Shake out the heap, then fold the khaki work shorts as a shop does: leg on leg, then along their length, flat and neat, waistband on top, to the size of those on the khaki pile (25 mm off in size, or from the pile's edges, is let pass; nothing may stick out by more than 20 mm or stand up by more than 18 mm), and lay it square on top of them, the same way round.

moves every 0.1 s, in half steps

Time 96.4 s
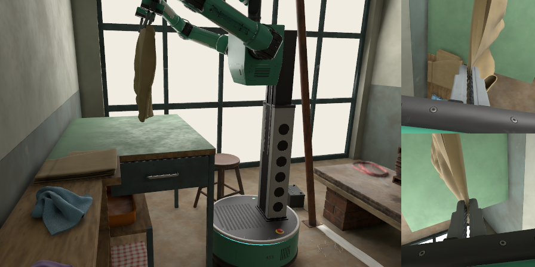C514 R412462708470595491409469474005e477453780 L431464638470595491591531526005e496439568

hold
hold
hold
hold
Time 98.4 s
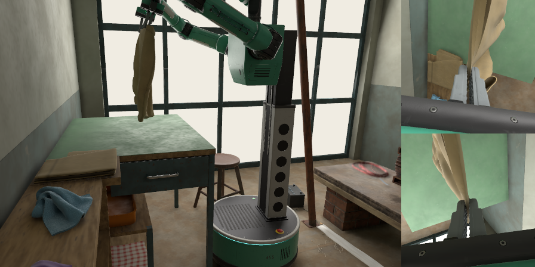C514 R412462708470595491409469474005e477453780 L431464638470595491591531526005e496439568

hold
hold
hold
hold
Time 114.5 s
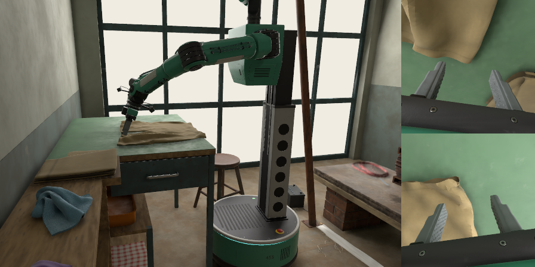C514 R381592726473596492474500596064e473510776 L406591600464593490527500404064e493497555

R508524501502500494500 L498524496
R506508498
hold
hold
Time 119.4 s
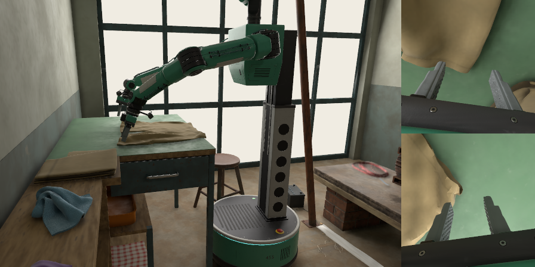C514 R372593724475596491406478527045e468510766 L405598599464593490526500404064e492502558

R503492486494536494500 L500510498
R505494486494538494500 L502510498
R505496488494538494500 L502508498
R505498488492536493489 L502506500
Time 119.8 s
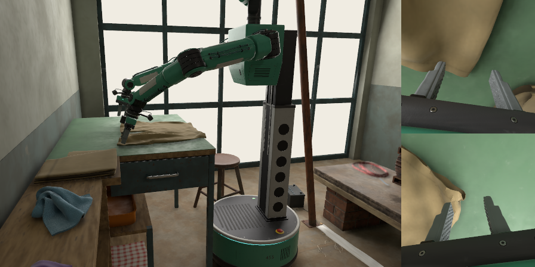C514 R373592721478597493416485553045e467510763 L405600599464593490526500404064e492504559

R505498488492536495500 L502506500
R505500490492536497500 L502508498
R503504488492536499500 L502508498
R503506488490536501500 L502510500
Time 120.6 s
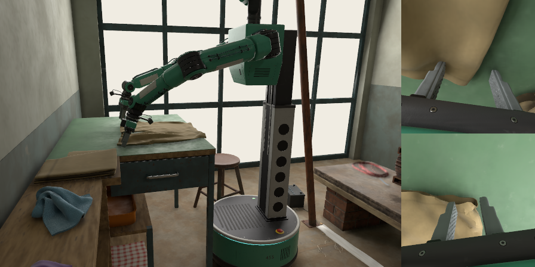C514 R373595716476597493456495590034e466512760 L405604599464593490526500404064e492506560

R504504494490534499500 L502504500
R504502498492532499500
R502500498496520500500
R502498498498508500500 L502502498500498500500
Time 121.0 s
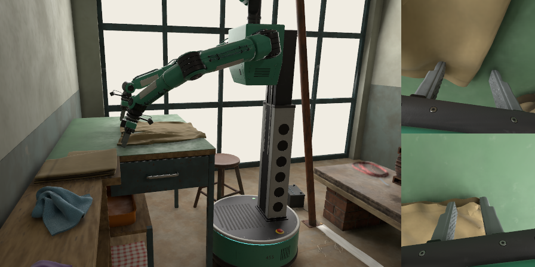C514 R373596716475597493473500596034e467513760 L404605599464593490527500404064e492507560

hold
hold
R504498500 L502500500498500500489
R506500498 L502500500498500500478
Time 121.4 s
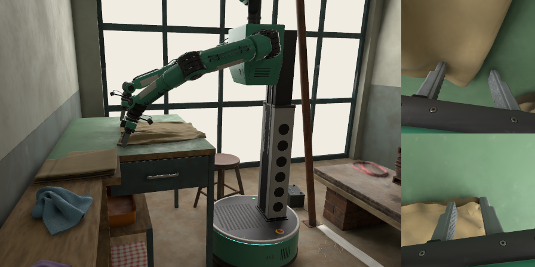C514 R373597716475597493473500596034e467513760 L404605599464593490527500404051e492507561

R508504499
R508504499 L504500496500500500490
R506506498
R504506498 L502502498500500500490
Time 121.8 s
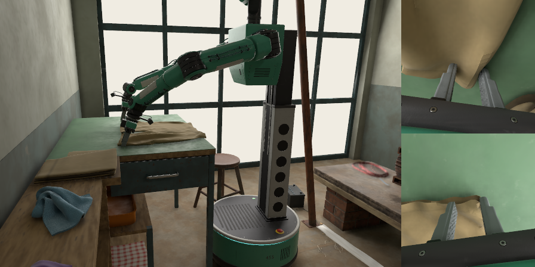C514 R374598716475597493473500596034e467514760 L404605599464593490527500404024e492507560

R504510498
R502510498 L502500498498500500490
R502512498 L502500498498500500490
R502512500 L504502498500500500493
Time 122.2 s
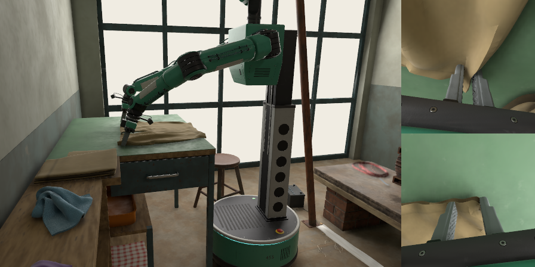C514 R374601716475597493473500596034e467516759 L404605599464593490527500404005e492507561

R504510500 L504502498500500500493
R504506498
R502504498
R502504498
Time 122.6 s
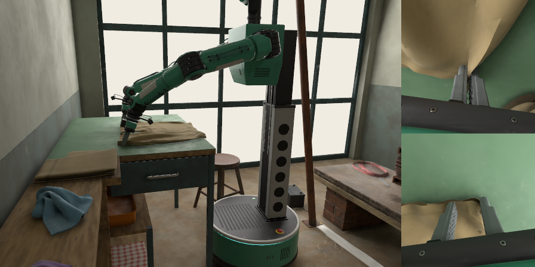C514 R374603716475597493473500596034e467517758 L404605599464593490527500404004e492507561

hold
hold
hold
R502500500
R502504500
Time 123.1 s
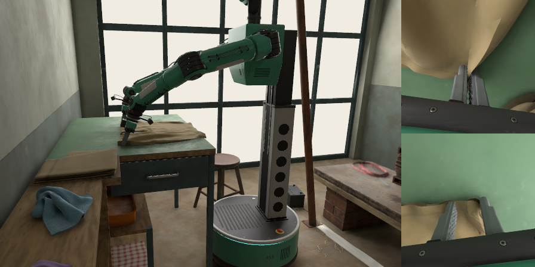C514 R374604716475597493473500596034e467517758 L404605599464593490527500404004e492507561

hold
R504502500500500500507
R502502502 L502502498
R502502506500500500506
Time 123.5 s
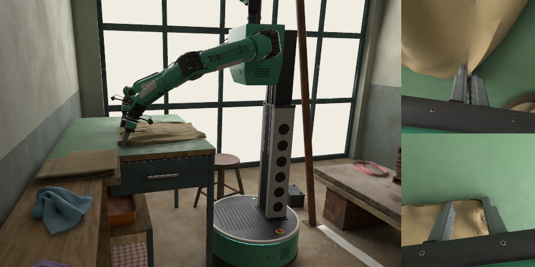C514 R374604716475597493473501596046e467517758 L404605599464593490527500404004e492507561

R501502508
R501502508502500500507
R501502508
R502502506500500500506
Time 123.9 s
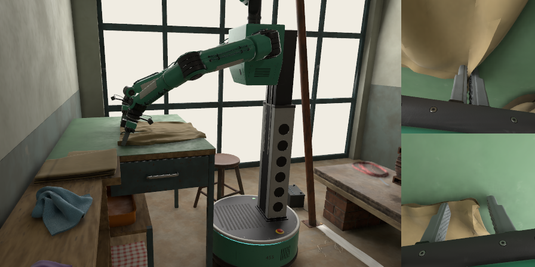C514 R374604718475597493473500596060e467517758 L404605599464593490527500404004e492507561

R501502510
R501502508502500500506
R501502508
R502502506
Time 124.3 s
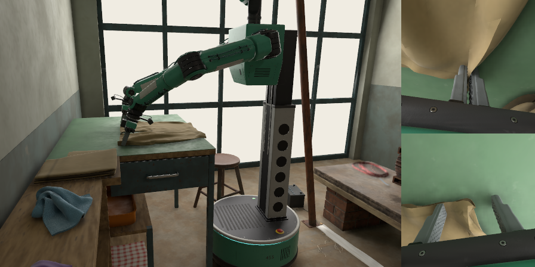C514 R373604719475597493473501596066e468518758 L404605599464593490527500404004e492507561

R502502506
R502502504
hold
hold
R502502500502500500489
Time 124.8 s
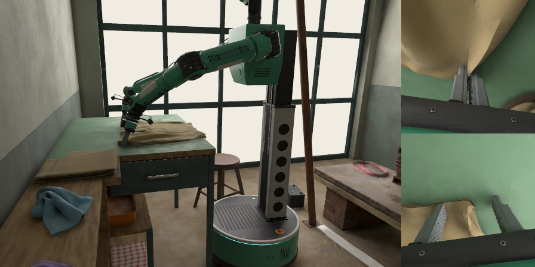C514 R373604720475597492473501596066e468518759 L404605599464593490527500404004e492507561

R504502498502500500478
Re495498490
R504502498500500502487
R504502496
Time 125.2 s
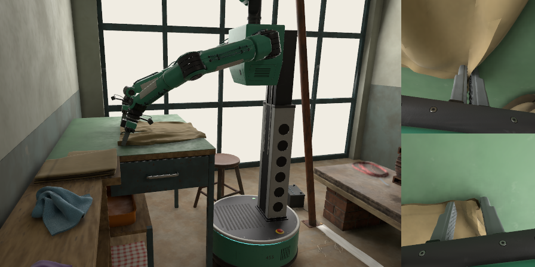C514 R373604719475596492473501596033e467517759 L404605599464593490527500404004e492507561

R504502498502500500490
R504502496
R504502496502500500490
R504502496500500500490
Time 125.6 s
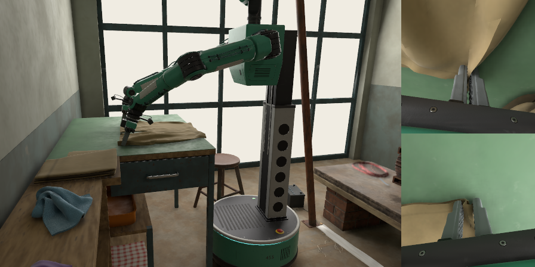C514 R373604718474596493473500596014e467517759 L404605599464593490527500404004e492507561

R504502498500500500493
R504502496500500500493
R504502494
hold
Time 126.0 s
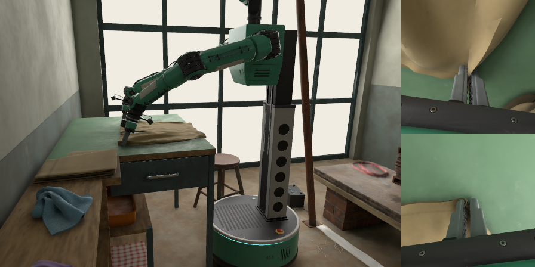C514 R374604718474596492474500596007e467517759 L404605599464593490527500404004e492507561

hold
hold
R504496500
R504490502
R502486504502500500490
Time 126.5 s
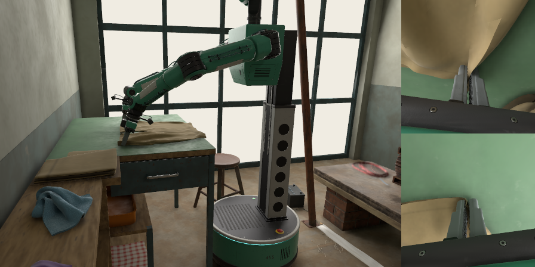C514 R374603718474596492473500596005e467516760 L404605599464593490527500404004e492507560

R499484508502500500540
R499488510500500500540
R499492512500500500540
R499496514500500500529
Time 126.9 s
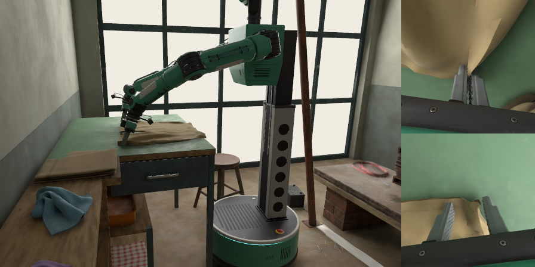C514 R373601720475596493473500596050e468515761 L404605599464593490527500404004e492507560

R497496514
R499496512
R501494508
R508490505
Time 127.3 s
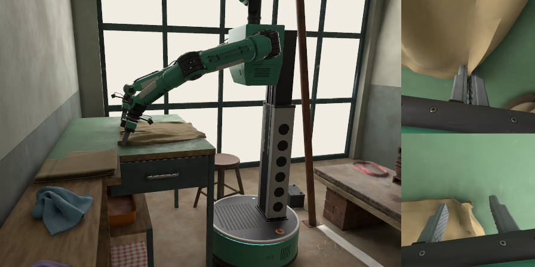C514 R373601723475596493473500596060e468515762 L404605599464593490527500404004e492507560

R512482501
R518472501
R522464499
R522462499
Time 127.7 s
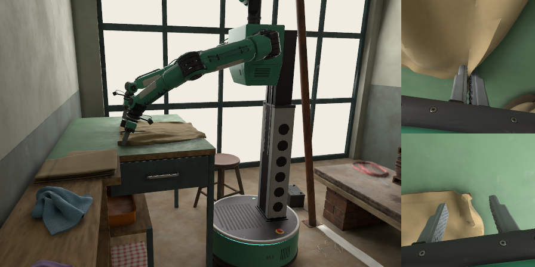C514 R376596723474596493473500596060e469513767 L404605599464593490527500404004e492507560

R520462497e503478520
R518470499
R514478499
R508488499
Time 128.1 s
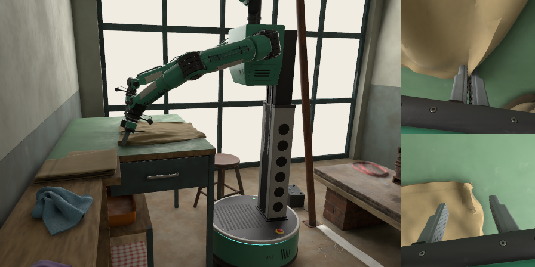C514 R379590724474596493473500596060e471509773 L404605599464593490527500404004e492507560

hold
hold
hold
R500500496500500496460
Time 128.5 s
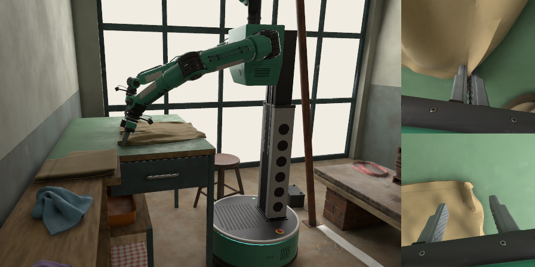C514 R379589723475596493473500596059e471508773 L404605599464593490527500404004e492507560

R497504492500500494460
R493508487502500494460
R491512485502500494473
R489512481502500494500
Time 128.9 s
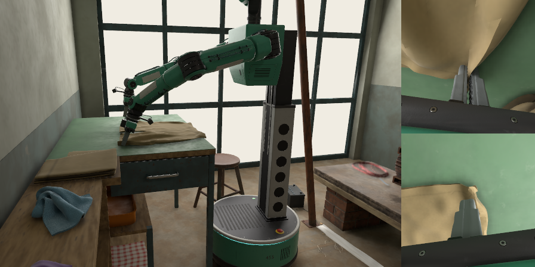C514 R377592721480598494473500596000e468510767 L404605599464593490527500404004e492507560

R489514483502500494500
R491514485502500494500
R495514490502500496500
R498514496
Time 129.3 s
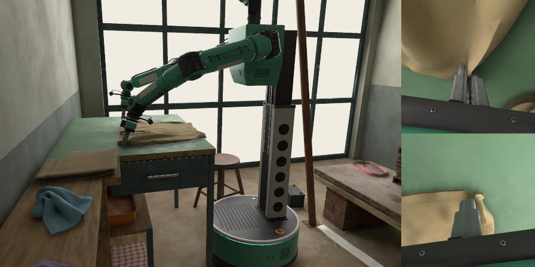C514 R375595718483598495473500596000e466512759 L404605599464593490527500404004e492507560

R502514502
R502514506500500500500
R499512508
R499512508
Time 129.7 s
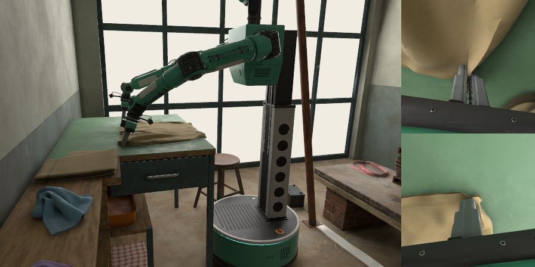C514 R374599720484599495473500596000e466514757 L404605599464593490527500404004e492507560

R499512508
R499512510
R501510510
R501510510
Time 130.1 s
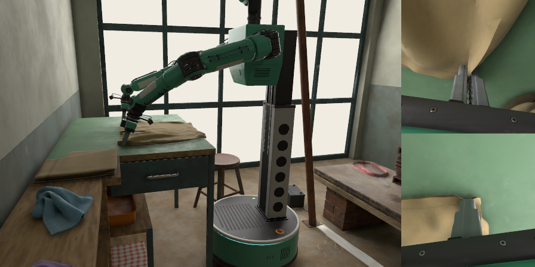C514 R374602722484599495473500596000e466516756 L404605599464593490527500404004e492507560

R501510508
R500508506
R500504504
R502500502
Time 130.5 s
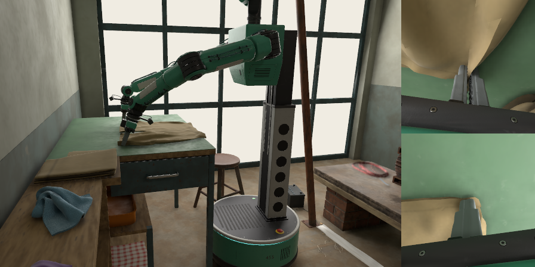C514 R373604723484599495473500596000e466517754 L404605599464593490527500404004e492507560

hold
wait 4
R504492500
R504484500
R506474500
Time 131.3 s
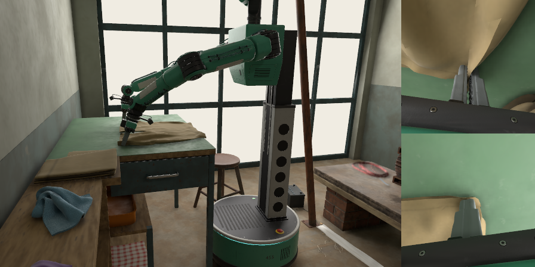C514 R374603723484599495473500596000e466516756 L404605599464593490527500404004e492507560

R508466499500500500540
R512462501500500500540e499476518
R516462499500500500540
R520460499500502500537
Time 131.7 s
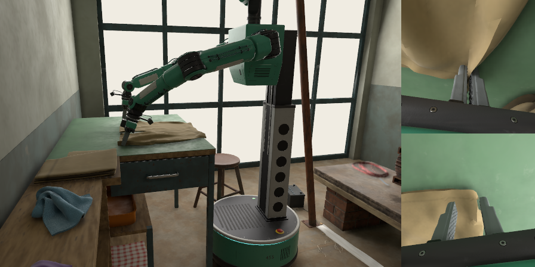C514 R375595724483598495473500596041e467511762 L404605599464593490527500404004e492507561

R524462500
R520466501
R516476499
hold
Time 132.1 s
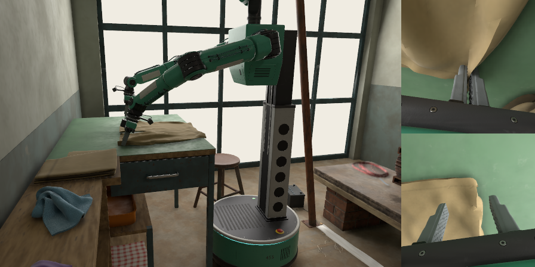C514 R379589724483598496474500597060e468508768 L404605599464593490527500404004e492507561

R504494498
hold
hold
R514492495500500498503 L502500498
R529486488500500496500 L502498496
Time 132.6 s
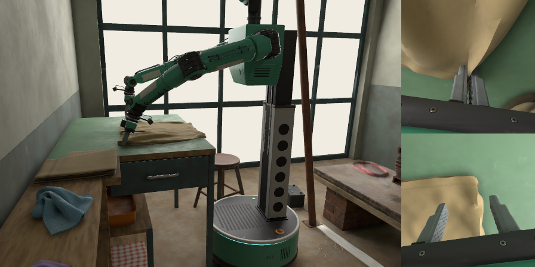C514 R380588723484599495474500597063e469508769 L404605599464593490527500404004e492507560

R550476477500498494500 L502494496
R566466468 L502492496
R583460461500500496500e512474535 L502488496
R595458456500500494500e512478531 L504486496
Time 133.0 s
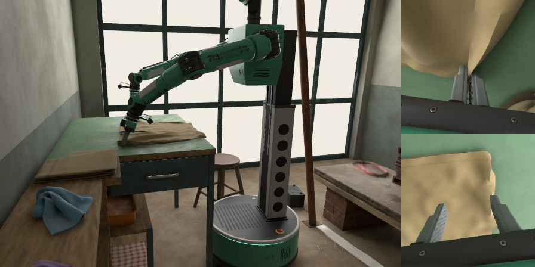C514 R393582718487599496473500596063e472504777 L404604599464593490527500404004e492506560

R601458451502500494500e510482525 L504486496
R602464447500500494500e509486519 L502490498
R598472448500500494500 L502494498
R591480450500500494500 L502494498
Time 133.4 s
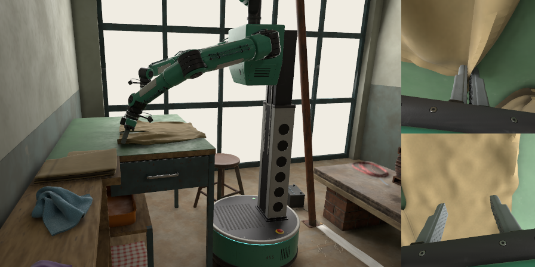C514 R413575707490599497473500596063e474500782 L404602598464593490527500404004e492505559

R588490450500500494500
R584498449
R586502446500500496500
R590506442e487508477
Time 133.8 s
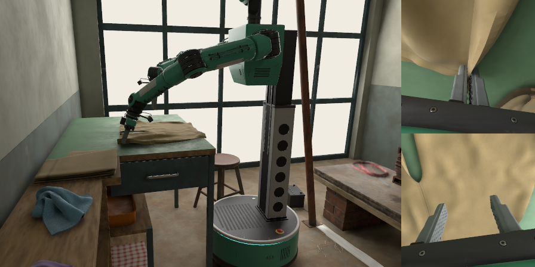C514 R431574697493600498473500596063e474502782 L405601598464593490527500404004e492505559

R592508440500500496500
R594508438
R597510434
R595510434500500498500
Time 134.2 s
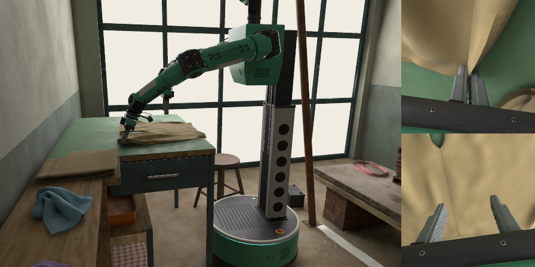C514 R450576684494600498473500596063e471505775 L405601598464593490527500404004e492505559

R594510436502500496500e478524444
R592512436e478526438
R588512438500500498500e480526437
R586512440500500496500
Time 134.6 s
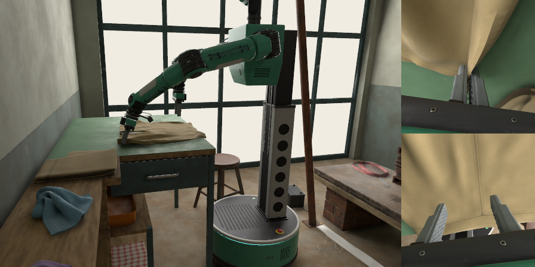C514 R469579670496600499473500596063e467510763 L405601598464593490527500404004e492505559

R582512443
R576512447
R567510452500498498500
R559508458500500496500
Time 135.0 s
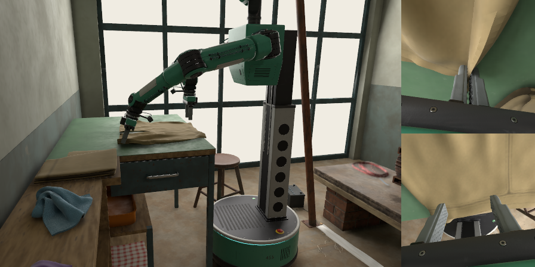C514 R485582659497600499473500596063e465517749 L405601598464593490527500404004e492505559

R550508465
R542506473500500498500
R529504482500498498500
R519502487e499504484
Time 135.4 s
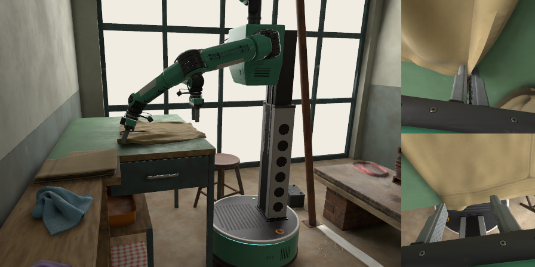C514 R494583653499600500473500596063e465522741 L405601598464593490527500404004e492505559

R510500495500500498500e499498492
Re498496498
hold
hold
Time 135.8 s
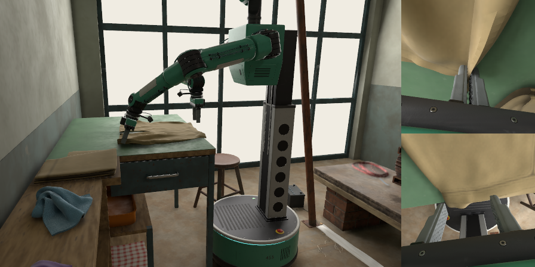C514 R495583652500600500473500596063e465521739 L405601598464593490527500404004e492505559

hold
hold
R500500502 L502496502
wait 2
R502498502
hold
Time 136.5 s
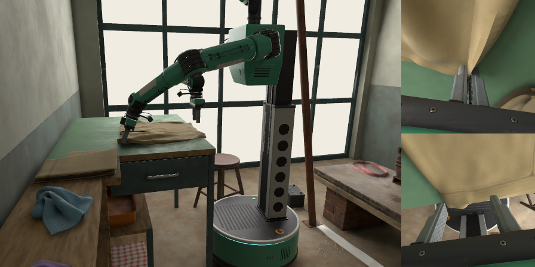C514 R494583652500600500473500596063e465521740 L405601598464593490527500404004e492504559

hold
L502496498
R504498498 L504496494 B500500498
R504498494500498500500 L505498490 B500500496
R502500494 L507498488500498500500 B500500495
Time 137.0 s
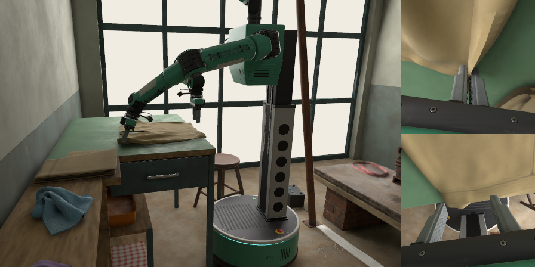C514 R495583652500600500473500596063e465521740 L404601598464593490527500404004e492504558

R502500494500498500500 L509498485500496500500 B500500494
R505498492500496500500 L509498481 B500500493
R505498488 L511498479500496500500 B500500491
R503498486500496500500 L514498475500496500500e505494488 B500500490
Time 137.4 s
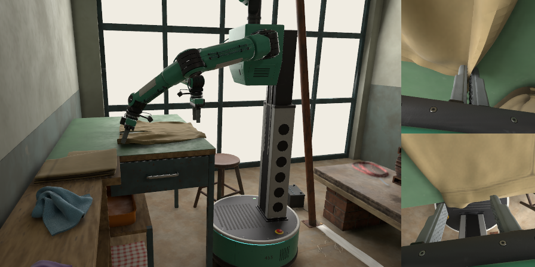C514 R495583652501600500473500596063e466521740 L405601598464593490527500404004e491504557

R505500486500496500500 L514496471500496500500 B500500488
R505498486500494502500 L514496467500494500500 B500500487
R505498484500494502500 L516498467500494500500 B500500486
R505498480498494500500 L518498463500494500500 B500500485
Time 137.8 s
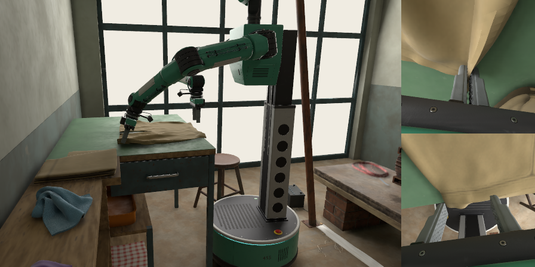C514 R495583652500600500473500596063e468522741 L405601598464593490527500404004e489502556

R505500480498494500500 L519498459500494500500 B500500484
R505500480500494500500 L519498457498492500500 B500500483
R507498478500492500500 L521498455498492500500 B500500482
R508498476500492500500 L523498453500492500500 B500500480
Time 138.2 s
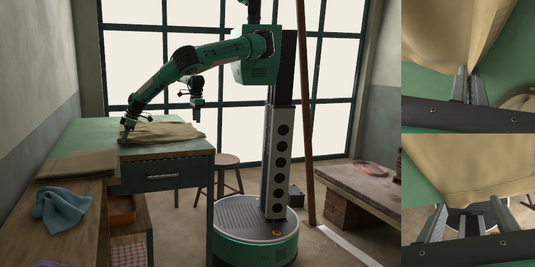C514 R495583652500600500473500596063e472522742 L405601598464593490527500404004e487501555

R506498476500492500500 L523498449500492500500 B500500480
R508498474500492500500 L524498447500492500500 B500500479
R508498474500490500500 L524498445500492500500 B500500478
R508500472500490500500 L526496446500490500500 B500500477
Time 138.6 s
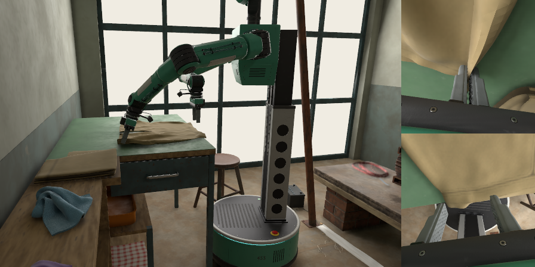C514 R495583652501600500473500596063e476522743 L405601598464593490527500404004e485500553

R508500472500492502500e494494470 L526496444500490500500 B500500477
R510498473500492502500 L526498444498490500500 B500500477
R508498472500490500500 L526498442498490502500 B500500476
R508498470498490500500 L528496442500490500500 B500500475
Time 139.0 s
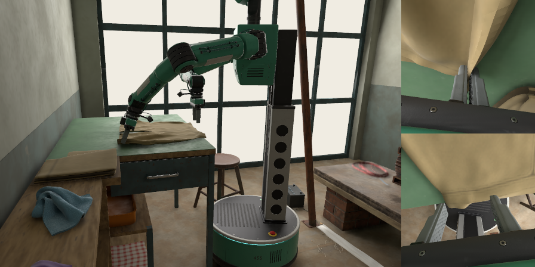C514 R495583652500600500473500596063e480522743 L405601597464593489527500404004e482499551

R508498470498490500500 L528496440500490500500 B500500475
R508498470500490500500 L528496440500490500500e524490466 B500500475
R508498470500490500500 L528498438500490500500 B500500475
R508498470500490500500 L528498438500490500500 B500500475
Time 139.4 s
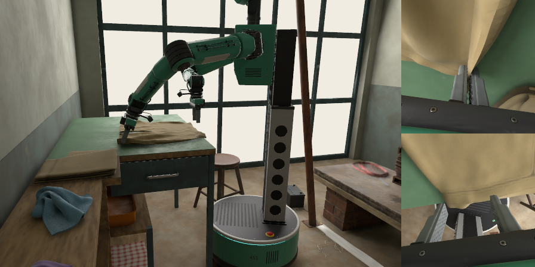C514 R494583652501600500473500596063e485522744 L405601597464593490527500404004e479496550

R510498471500490500500 L530498438498490500500 B500500475
R508498470500490502500 L530498438498490500500 B500500474
R508500470498490502500 L528498438500490500500 B500500474
R508500470498490500500 L528498440500490500500 B500500475
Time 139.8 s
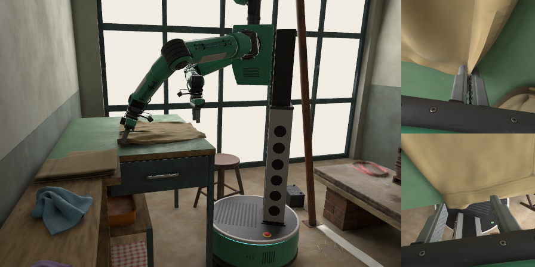C514 R494583652500600500473500596063e490522745 L405601597464593490527500404004e477495549

R510498471500490500500 L528496440500490500500 B500500476
R510498471500490500500 L528496440500490500500 B500500476
R510498471500490500500 L526498442500490500500 B500500476
R508498472500490500500 L526498444500490500500 B500500476
